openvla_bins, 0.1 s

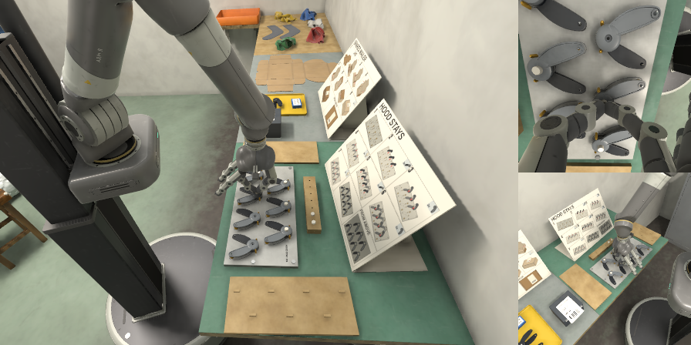R -8 49 872, 1 73 69, -100 -2 4, 0, tips 0 -11 176, 30 118 163, 0 8 177, -30 118 163. Base. Camera 1485, -6 -73 -68

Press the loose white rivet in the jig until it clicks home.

128 129 129 128 128 128 0 128 128 128 128 128 128 128 127 128 128 127 129 128 128 128
